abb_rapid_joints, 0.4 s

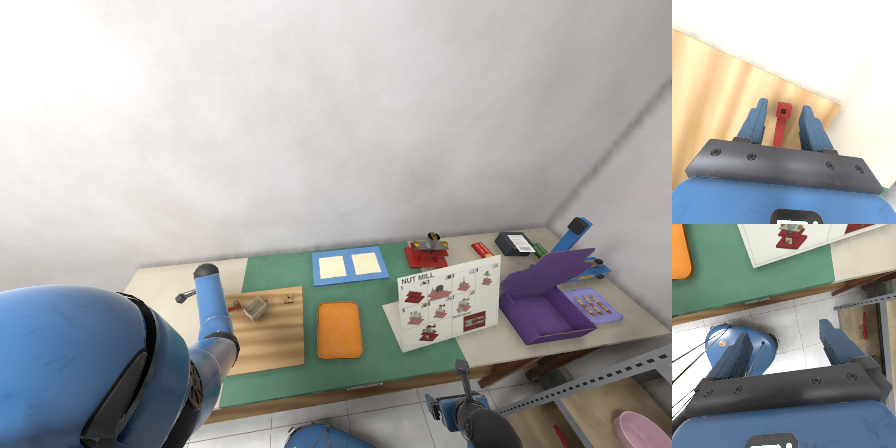R joints 0 -33 142 0 -85 156, 318 -216 1039, 41 0 -91, 38 -91 17, 94. L joints 49 24 62 -15 -83 -99, 366 633 901, -16 20 -97, 77 63 0, 46. Torso joints 832. Base. Camera 109 26 1764, 70 23 -67, 31 -95 0
T_ROB_R: MoveAbsJ [-0.4,-32.7,142.3,-0.4,-85.5,155.6], vmax, fine, tool0;
T_ROB_R: g_MoveTo 94.0;
T_ROB_L: MoveAbsJ [49.2,23.8,61.6,-14.7,-83.2,-98.5], vmax, fine, tool0;
T_ROB_L: g_MoveTo 45.7;
Set_torso [832.1];
Set_base [0.0,0.0,0.0];

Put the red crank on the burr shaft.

T_ROB_R: MoveAbsJ [-0.3,-32.7,142.3,-0.4,-85.5,155.5], vmax, fine, tool0;
T_ROB_L: MoveAbsJ [49.2,25.0,55.4,-14.9,-78.3,-97.2], vmax, fine, tool0;
